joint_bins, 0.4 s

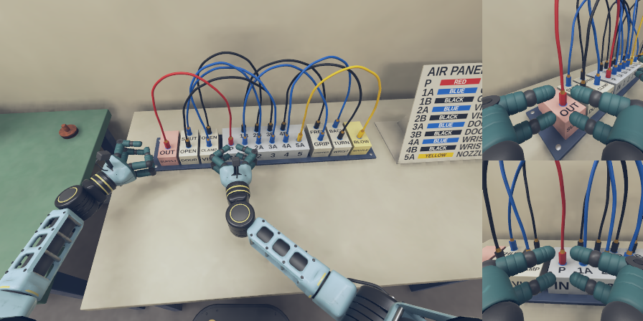R joints 8 1 -49 81 95 42 5, 552 26 111, 99 11 -4, 11 -99 0, 15, tips 19 -15 109, 19 16 109, -19 16 109, -19 -16 109. L joints -5 33 -5 84 137 -36 -21, 551 265 111, 81 -59 -4, -59 -81 -4, 15, tips 19 16 109, 19 -16 109, -19 -16 109, -19 16 109. Torso joints 753. Base. Head 0 54. Camera 125 2 643, 58 0 -81, 0 -100 0

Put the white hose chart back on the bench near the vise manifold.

124 153 134 150 136 107 138 34 128 128 128 128 128 128 128 128 128 128 128 128 133 136 133 132 117 153 130 36 128 128 128 128 128 128 128 128 128 128 128 128 128 128 128 128 128 128
